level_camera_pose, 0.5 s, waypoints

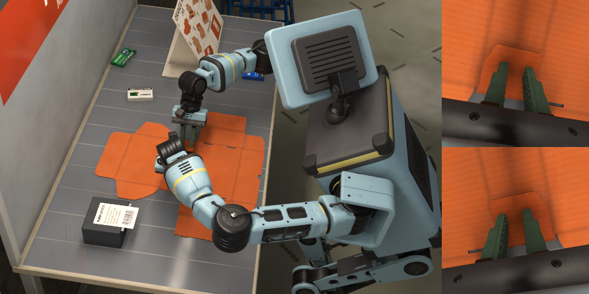R -33 1385 1409, -5 93 -35, -99 0 16, 20. L -61 1385 1251, 5 93 37, 99 1 -16, 21. Base. Camera 2213, 4 70 71, 100 -6 0
R492846602495593465401500516020 L485846563505593537599501484021 B500500500

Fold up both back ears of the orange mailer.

R492848602494593463401500516020 L485848563505592538599501484020
